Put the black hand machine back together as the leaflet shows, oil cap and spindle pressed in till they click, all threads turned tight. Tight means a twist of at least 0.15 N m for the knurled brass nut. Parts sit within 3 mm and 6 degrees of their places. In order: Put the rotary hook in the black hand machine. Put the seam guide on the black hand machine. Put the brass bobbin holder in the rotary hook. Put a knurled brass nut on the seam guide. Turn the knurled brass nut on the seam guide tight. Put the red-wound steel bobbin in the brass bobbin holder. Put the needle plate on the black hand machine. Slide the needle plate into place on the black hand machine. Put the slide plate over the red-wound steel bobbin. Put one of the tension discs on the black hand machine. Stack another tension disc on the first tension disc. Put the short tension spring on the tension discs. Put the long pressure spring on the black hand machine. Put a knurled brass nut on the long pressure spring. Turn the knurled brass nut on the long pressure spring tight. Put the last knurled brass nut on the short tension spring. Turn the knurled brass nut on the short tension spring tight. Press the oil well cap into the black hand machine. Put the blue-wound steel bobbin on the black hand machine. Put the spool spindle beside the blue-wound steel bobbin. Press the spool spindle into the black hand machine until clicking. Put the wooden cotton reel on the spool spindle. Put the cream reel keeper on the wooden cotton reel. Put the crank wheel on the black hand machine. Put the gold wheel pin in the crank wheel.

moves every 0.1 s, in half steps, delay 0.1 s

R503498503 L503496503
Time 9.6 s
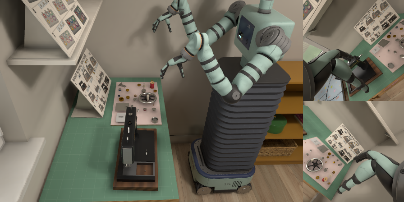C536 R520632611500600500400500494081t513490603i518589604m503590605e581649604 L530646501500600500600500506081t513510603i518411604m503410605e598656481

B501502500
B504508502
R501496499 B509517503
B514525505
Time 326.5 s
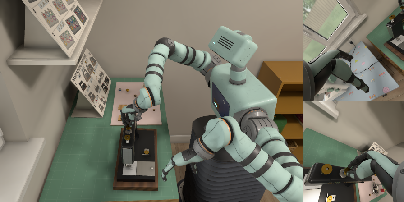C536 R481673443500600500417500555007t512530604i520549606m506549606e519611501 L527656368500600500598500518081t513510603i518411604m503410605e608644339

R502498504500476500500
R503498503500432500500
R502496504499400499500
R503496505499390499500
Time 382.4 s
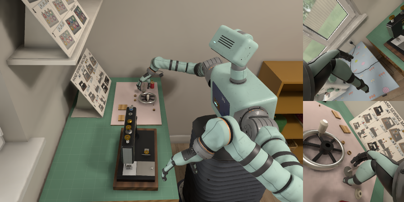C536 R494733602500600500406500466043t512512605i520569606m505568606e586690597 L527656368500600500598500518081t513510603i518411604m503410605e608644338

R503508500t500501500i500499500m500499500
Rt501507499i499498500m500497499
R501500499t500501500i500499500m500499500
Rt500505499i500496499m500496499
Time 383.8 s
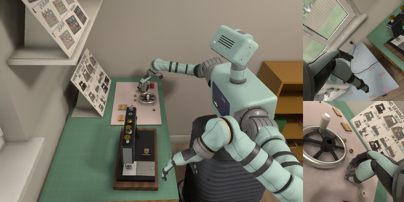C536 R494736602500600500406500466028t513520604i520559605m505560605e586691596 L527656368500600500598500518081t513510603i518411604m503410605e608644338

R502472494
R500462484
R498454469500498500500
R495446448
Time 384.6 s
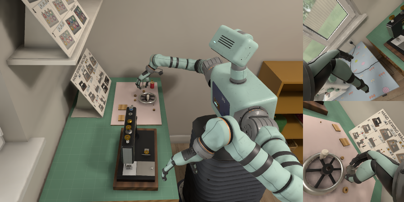C536 R492719587500600501406501465028t513520604i520559605m505560605e585684600 L527656368500600500598500518081t513510603i518411604m503410605e608644338

R492444410497498500500
R492444410e455470508
R492446407499498501500e448470505
R492446407
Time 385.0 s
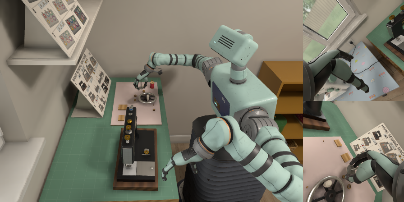C536 R490707567500600500407501464028t513520604i520559605m505560605e578676603 L527656368500600500598500518081t513510603i518411604m503410605e608644338

R492446407499496499500
R493448406
R493448406e423456485
R492450407499498501500
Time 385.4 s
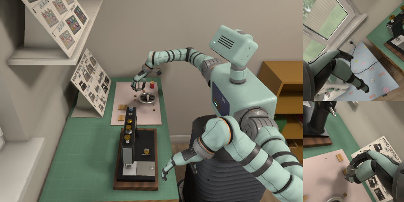C536 R488697546501600501407501462028t513520604i520559605m505560605e563665603 L527656368500600500598500518081t513510603i518411604m503410605e608644338

R490450406
R491452404497498500500
R493454403497496500500e407506445
R493454403e407510436
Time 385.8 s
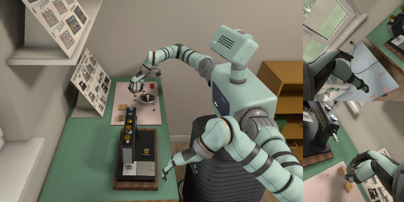C536 R485687526501600501408501462028t513520604i520559605m505560605e544658596 L527656368500600500598500518081t513510603i518411604m503410605e608644338

R494456401e409502428
R494458401499498501500e416494420
R495462400499496501500e424490414
R496466403e432488413
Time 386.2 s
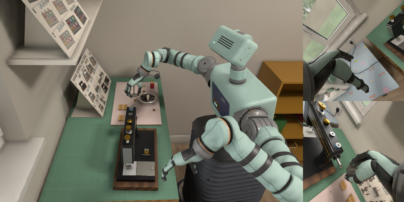C536 R483678504500600501408501460028t513520604i520559605m505560605e524658581 L527656368500600500598500518081t513510603i518411604m503410605e608644338

R497470407e442488414
R496478417499498501500
R497486428
R501492442497498500500
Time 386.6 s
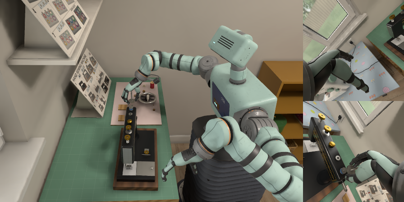C536 R482672483500600501409501459028t513520604i520559605m505560605e511655562 L527656368500600500598500518081t513510603i518411604m503410605e608644338

R502496456
R501502472
R500506484
hold
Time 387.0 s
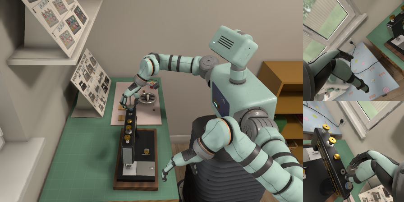C536 R481672472501600500409501458028t513520604i520559605m505560605e508654553 L527656368500600500598500518081t513510603i518411604m503410605e608644338

hold
hold
hold
hold
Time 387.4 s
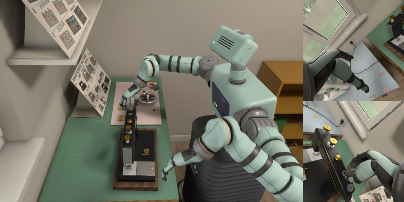C536 R481673471500600500409500458028t513520604i520559605m505560605e507654552 L527656368500600500598500518081t513510603i518411604m503410605e608644338

R502498504
hold
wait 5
R503506503
R503516503
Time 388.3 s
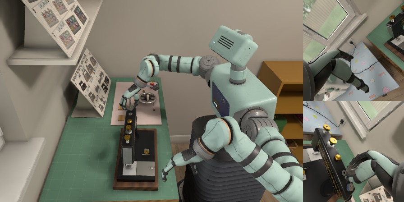C536 R481673472500600500409500458028t513520604i520559605m505560605e507654552 L527656368500600500598500518081t513510603i518411604m503410605e608644338

R503520503
R503516503
R501510501
R501506501
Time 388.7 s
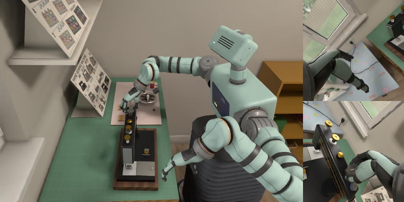C536 R481678472500600500409500458028t513520604i520559605m505560605e508657553 L527656368500600500598500518081t513510603i518411604m503410605e608644338

hold
hold
hold
R501500501
R501502501
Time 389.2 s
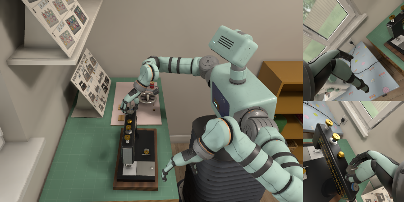C536 R481679472500600500409500458028t513520604i520559605m505560605e508658553 L527656368500600500598500518081t513510603i518411604m503410605e608644338

R503502503
R503502503
hold
hold
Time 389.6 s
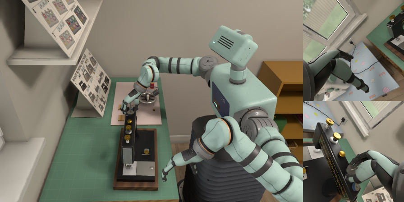C536 R481680472500600500409500458028t513520604i520559605m505560605e508659553 L527656368500600500598500518081t513510603i518411604m503410605e608644338

hold
R500502503
R500506503e503516497
hold
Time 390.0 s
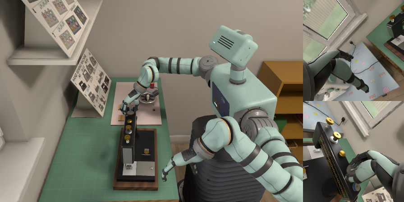C536 R481681472500600500409500458028t513520604i520559605m505560605e508659553 L527656368500600500598500518081t513510603i518411604m503410605e608644338

R503498503
hold
hold
Rt500503500
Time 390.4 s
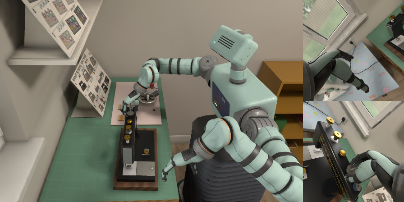C536 R481681472500600500409500458028t513520604i520559605m505560605e509661553 L527656368500600500598500518081t513510603i518411604m503410605e608644338

Rt500501500m500499500
Rt500499500i500501500m500501500
Rt500499500i500502500m500502500
R503492503t500498500i500502500m500502500
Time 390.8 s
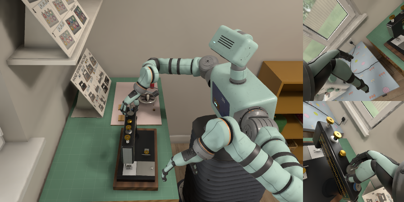C536 R481681472500600500409500458029t513519604i520560605m505561605e509661553 L527656368500600500598500518081t513510603i518411604m503410605e608644338

R503488503i500502500
R501484501t500498500i500501500
R501484501t500498500
R502488504
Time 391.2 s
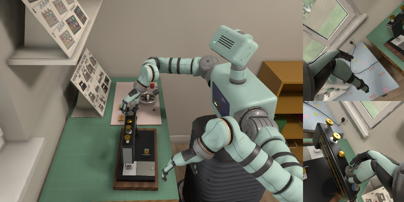C536 R481679472500600500409500458033t512517604i520562605m505562605e508659552 L527656368500600500598500518081t513510603i518411604m503410605e608644338

Ri500501501
Rm500501500
hold
Rt500503500i500497500m500497500
Rt500505500i500494500m500495500
Ri500494500
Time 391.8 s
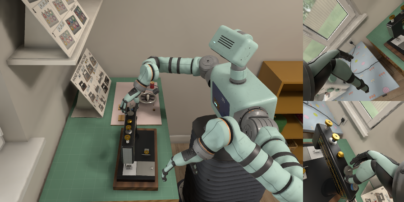C536 R481678472500600500409500458034t512516604i520563606m505563605e508659553 L527656368500600500598500518081t513510603i518411604m503410605e608644338

Rt500505500i500494500m500495500
Rt500504500i500494500m500495500
Rt500504500i500494500m500495500
Rt500504500i500494500m500495500
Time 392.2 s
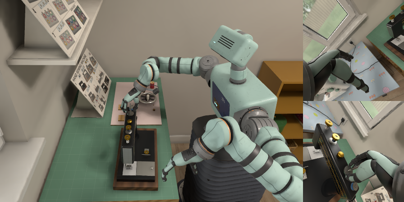C536 R481678472500600500409500458021t513522604i520555606m505556605e508659553 L527656368500600500598500518081t513510603i518411604m503410605e608644338

Rt500504500i500493500m500495500
Rt500504500i500493500m500495500
Rt500505500i499493500m500495500
R501498501t500505500i499494499m500495500
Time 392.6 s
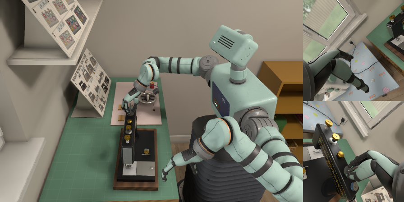C536 R481678472500600500409500458010t513526605i521547606m505550605e508659553 L527656368500600500598500518081t513510603i518411604m503410605e608644338

R501504501t500505500m500495500
R503510503t500505500m500495500
R503512503t500505500m500496500
R501516501t500506500m500500499
